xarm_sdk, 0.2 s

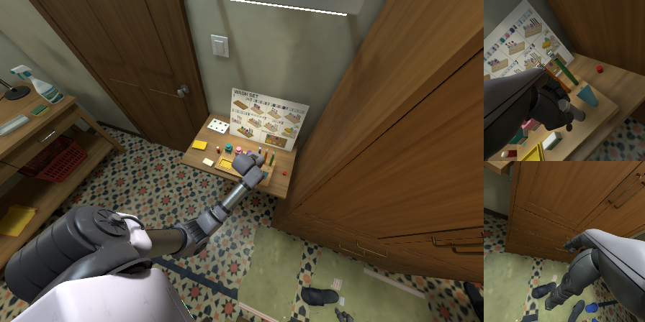R 270 -330 83, 0 0 -100, 100 0 0, 96, tips 15 -12 123, 26 105 124, 5 106 125, -16 106 122, -40 102 103. L 534 266 109, 2 0 -100, -98 -18 -2, 19, tips 15 -29 124, 22 -63 125, 5 -63 125, -12 -43 56, -28 -40 51. Base. Head 45 60. Camera 207 47 856, 35 36 -87, 71 -70 0
right.set_servo_cartesian([269.6, -329.8, 83.4, 180.0, -0.1, 90.0])
right.set_gripper_position(850)
right.move_thumb(15.0, -12.1, 123.1)
right.move_index(25.9, 105.5, 124.4)
right.move_middle(5.0, 106.4, 125.3)
right.move_ring(-16.1, 106.2, 121.7)
right.move_little(-39.7, 102.0, 103.2)
left.set_servo_cartesian([534.4, 266.5, 108.7, -179.1, -0.4, -79.5])
left.set_gripper_position(166)
left.move_thumb(14.9, -28.9, 124.0)
left.move_index(21.8, -62.6, 125.4)
left.move_middle(5.0, -62.6, 125.2)
left.move_ring(-11.8, -42.9, 55.7)
left.move_little(-27.8, -40.2, 50.9)
base.move(0.0, 0.0, 0.0)
head.move(45.3, 59.9)

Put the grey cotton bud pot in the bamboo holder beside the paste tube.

right.set_servo_cartesian([269.8, -329.9, 83.4, 180.0, -0.1, 90.0])
right.move_thumb(15.0, -12.0, 123.1)
right.move_index(25.9, 105.4, 124.4)
right.move_ring(-16.1, 106.2, 121.8)
left.set_servo_cartesian([534.6, 266.4, 107.8, -179.0, -0.4, -79.5])
left.set_gripper_position(37)
left.move_thumb(15.9, -42.7, 120.0)
left.move_index(20.9, -54.8, 123.1)
left.move_middle(5.0, -55.8, 122.4)
left.move_ring(-11.6, -42.0, 56.3)
left.move_little(-27.6, -40.3, 50.9)
